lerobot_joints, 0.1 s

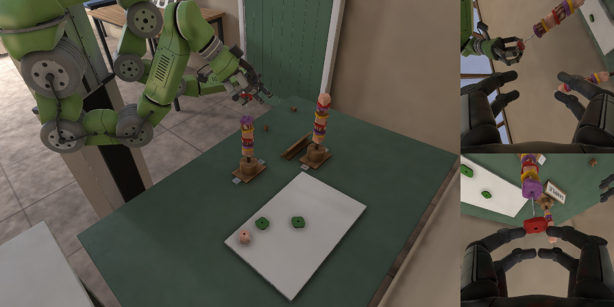R joints -30 -16 84 83 50 -147 -15, 496 -1 300, 60 18 -78, -17 98 9, 28, tips 18 -23 131, 18 21 132, -18 8 126, -18 -9 126. L joints 37 -33 74 46 151 -127 -80, 464 189 214, 41 -87 28, 62 4 -79, 60, tips 18 38 139, 18 -38 138, -18 -38 138, -18 38 139. Torso joints 595. Base. Camera 649 -670 670, -26 72 -65, 96 28 -7
{"right_j1.pos": -29.9, "right_j2.pos": -16.4, "right_j3.pos": 83.8, "right_j4.pos": 83.2, "right_j5.pos": 50.0, "right_j6.pos": -146.7, "right_j7.pos": -15.4, "right_grip.pos": 22, "right_thumb_x.pos": 17.9, "right_thumb_y.pos": -23.4, "right_thumb_z.pos": 130.9, "right_index_x.pos": 18.4, "right_index_y.pos": 20.7, "right_index_z.pos": 131.8, "right_middle_x.pos": -18.4, "right_middle_y.pos": 8.0, "right_middle_z.pos": 126.3, "right_ring_x.pos": -18.4, "right_ring_y.pos": -9.1, "right_ring_z.pos": 126.4, "left_j1.pos": 36.7, "left_j2.pos": -33.2, "left_j3.pos": 73.8, "left_j4.pos": 46.4, "left_j5.pos": 151.1, "left_j6.pos": -127.1, "left_j7.pos": -79.7, "left_grip.pos": 48, "left_thumb_x.pos": 18.4, "left_thumb_y.pos": 38.2, "left_thumb_z.pos": 138.6, "left_index_x.pos": 18.4, "left_index_y.pos": -38.1, "left_index_z.pos": 138.4, "left_middle_x.pos": -18.4, "left_middle_y.pos": -38.1, "left_middle_z.pos": 138.5, "left_ring_x.pos": -18.4, "left_ring_y.pos": 38.2, "left_ring_z.pos": 138.6, "t1.pos": 595.2, "forward.pos": 0.0, "left.pos": 0.0, "turn_left.pos": 0.0}

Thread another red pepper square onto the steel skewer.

{"right_j1.pos": -29.5, "right_j2.pos": -17.5, "right_j3.pos": 81.6, "right_j4.pos": 85.1, "right_j5.pos": 49.4, "right_j6.pos": -144.5, "right_j7.pos": -16.4, "right_grip.pos": 10, "right_thumb_x.pos": 18.1, "right_thumb_y.pos": -16.7, "right_thumb_z.pos": 127.8, "right_index_x.pos": 18.4, "right_index_y.pos": 7.4, "right_index_z.pos": 124.9, "right_middle_x.pos": -18.4, "right_middle_y.pos": 7.8, "right_middle_z.pos": 126.3, "right_ring_x.pos": -18.4, "right_ring_y.pos": -9.7, "right_ring_z.pos": 126.4, "left_j1.pos": 36.8, "left_j2.pos": -33.2, "left_j3.pos": 73.9, "left_j4.pos": 46.4, "left_j5.pos": 151.2, "left_j6.pos": -127.1, "left_j7.pos": -79.7, "left_grip.pos": 48, "left_thumb_x.pos": 18.4, "left_thumb_y.pos": 38.2, "left_thumb_z.pos": 138.6, "left_index_x.pos": 18.4, "left_index_y.pos": -38.1, "left_index_z.pos": 138.5, "left_middle_x.pos": -18.4, "left_middle_y.pos": -38.1, "left_middle_z.pos": 138.5, "left_ring_x.pos": -18.4, "left_ring_y.pos": 38.1, "left_ring_z.pos": 138.6, "t1.pos": 595.0, "forward.pos": 0.1, "left.pos": -0.2, "turn_left.pos": 0.0}
